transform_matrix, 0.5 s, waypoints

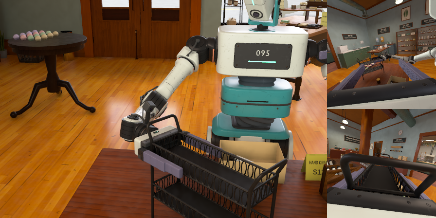R 739 -203 208, 64 77 0, 77 -64 0, 128. L 375 197 377, 48 -88 -7, -88 -48 1, 128. Camera 1506 -182 635, -92 -13 -36, -13 99 0
right matrix: -0.004 0.767 0.642 0.739 -0.001 -0.642 0.767 -0.203 1.000 0.003 0.004 0.208; gripper: 0.128
left matrix: 0.044 -0.879 0.475 0.375 -0.055 -0.477 -0.877 0.197 0.998 0.013 -0.069 0.377; gripper: 0.128

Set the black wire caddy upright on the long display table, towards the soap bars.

right matrix: -0.003 0.766 0.642 0.664 0.000 -0.642 0.766 -0.294 1.000 0.002 0.001 0.206
left matrix: 0.044 -0.879 0.475 0.375 -0.055 -0.477 -0.877 0.197 0.998 0.012 -0.069 0.377
